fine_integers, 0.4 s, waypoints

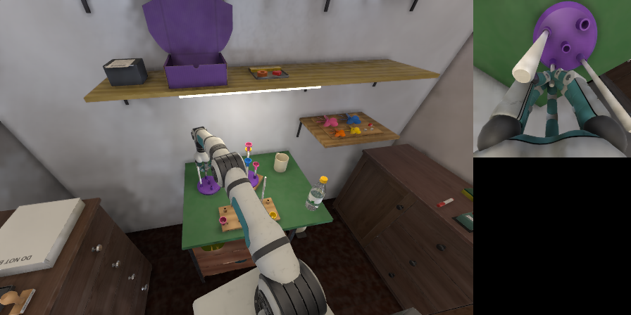R 804 3 906, 1 0 -100, 31 95 0, 5, tips 0 -11 147, 10 -4 148, 7 8 147, -6 8 147, -10 -4 148. Base. Camera 19 152 1669, 69 -31 -65, -42 -91 0
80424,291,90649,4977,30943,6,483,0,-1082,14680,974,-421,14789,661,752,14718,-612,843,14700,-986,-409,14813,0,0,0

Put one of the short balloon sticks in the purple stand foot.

80203,271,90722,4969,31006,-27,817,0,-1251,14655,1128,-441,14725,806,947,14615,-771,1045,14611,-1157,-444,14750,2,0,0
